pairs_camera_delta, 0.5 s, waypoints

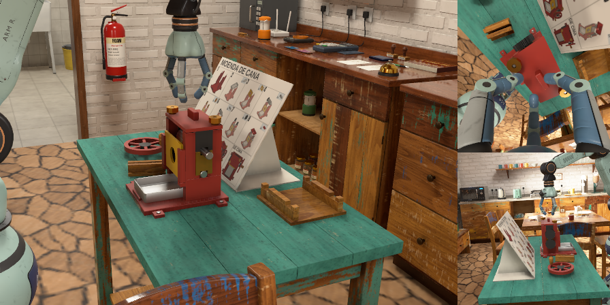R -101 -139 1251, -2 94 34, 79 22 -57, 40, tips 0 -28 146, 24 14 146, -24 14 146. Base. Camera 540, 2 -94 -34

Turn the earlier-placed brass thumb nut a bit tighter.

position x=+26 y=+6 z=-20 rotation rx=+0.5 ry=-37.9 rz=-13.6 grip=-1 thumb thumb_x=+0 thumb_y=+0 thumb_z=+0 index index_x=+0 index_y=+0 index_z=+0 middle middle_x=+0 middle_y=+0 middle_z=+0 | base forward=+0 left=+0 turn_left=+0.0
